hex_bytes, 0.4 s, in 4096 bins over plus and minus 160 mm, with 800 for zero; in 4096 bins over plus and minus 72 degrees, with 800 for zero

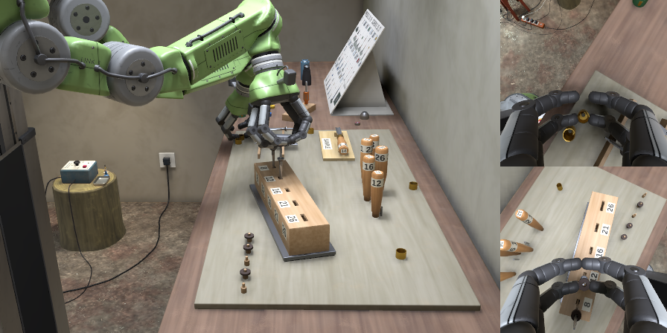R 56 393 1058, 18 91 -37, -89 0 -45, 0, tips 18 -8 130, 18 5 130, -18 15 131, -18 -14 130. L -48 514 1498, -19 91 37, 89 0 45, 11, tips 18 13 130, 18 -13 131, -18 -15 131, -18 15 131. Base. Camera 535, -1 38 93, 100 3 0

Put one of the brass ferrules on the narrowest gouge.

79E8058D4800800800FFF800800800800800800800800800800800800801804804800800800FFF8007C68078008468018007C87F68008387F6800800800
